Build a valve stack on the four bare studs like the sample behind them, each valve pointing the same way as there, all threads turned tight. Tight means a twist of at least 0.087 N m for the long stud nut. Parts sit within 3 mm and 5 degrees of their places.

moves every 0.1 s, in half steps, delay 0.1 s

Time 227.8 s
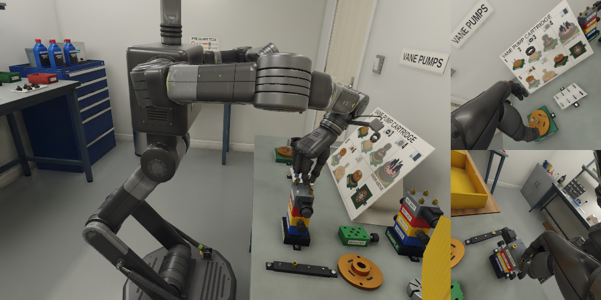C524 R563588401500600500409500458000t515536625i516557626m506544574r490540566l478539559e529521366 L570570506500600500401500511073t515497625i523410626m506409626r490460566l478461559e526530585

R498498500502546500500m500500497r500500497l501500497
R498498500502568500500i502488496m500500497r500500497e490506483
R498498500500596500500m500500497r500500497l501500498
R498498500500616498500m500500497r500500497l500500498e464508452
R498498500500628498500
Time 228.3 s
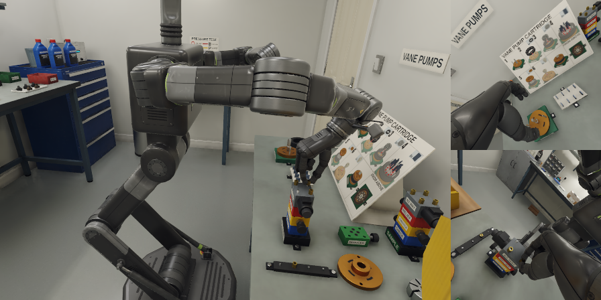C524 R563588401500600500400500509000t515537624i516557626m507544569r490540561l479539556e526523361 L571570506500600500401500511073t515497625i523410626m506409626r490460566l478461559e526530585

R499498498502630499500m500500497r500501497l500500498e437506429
R499498498502630500500
R499498498502630500500m500500497r500501498l500501498e415498426
R498498500500628500500
R498498500500628498500t503512496m500501498r500501499l500501498e403490440
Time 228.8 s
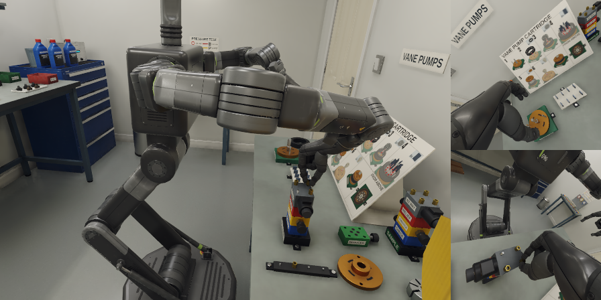C524 R563588400500600500460500592000t514537624i516557626m507544565r490541558l479540553e508523344 L570569506500600500401500511073t515497625i523410626m506409626r490460566l478461559e526530585

R496500499500620498500
R496498499500612498500
R496498499500598498500m500500499r499501499l500501499e436482475
R498498500500584498500
R498498500500576498500
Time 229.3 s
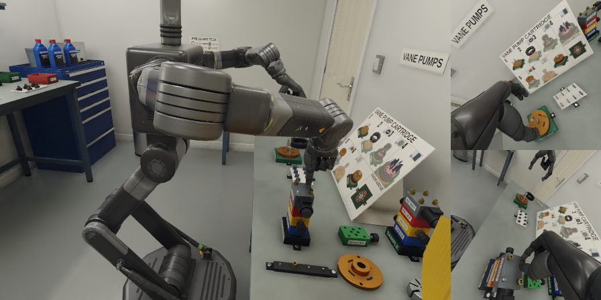C524 R563588400500600500550500587000t515537624i516557626m507545563r490542556l478541551e490520336 L570569505500600500401500511073t515497625i523410626m506409626r490460566l478461559e526530585

R496498499500572500500e479490495
R496498501500572500500e483512492
R496500501500574502500e494530492
R498498500500578500500e505542495
R498498500498584500500
